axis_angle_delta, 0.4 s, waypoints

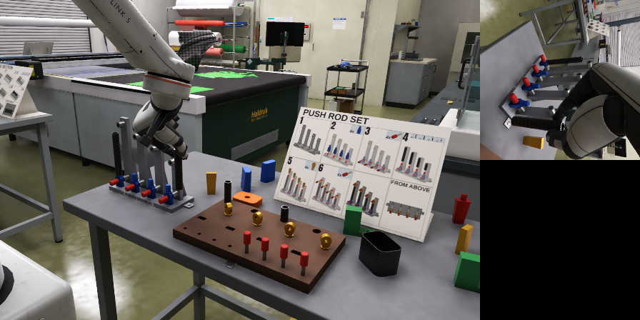R 601 83 167, 64 0 -77, 1 100 0, 6, tips 21 45 177, 23 81 178, 10 64 89, -14 61 80, -31 59 72. Base. Camera -53 -539 462, 79 51 -33, 55 -83 2

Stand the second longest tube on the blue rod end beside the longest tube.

position: -0.4 15.1 0.5; rotation: 0.87 -0.12 0.47 1.0; gripper: 0.0; thumb: 0.3 1.4 -0.4; index: 0.2 -1.2 -0.5; middle: 0.0 -0.1 0.0; ring: 0.0 0.0 0.0; little: 0.1 0.0 0.0
base: 0.0 0.0 0.0
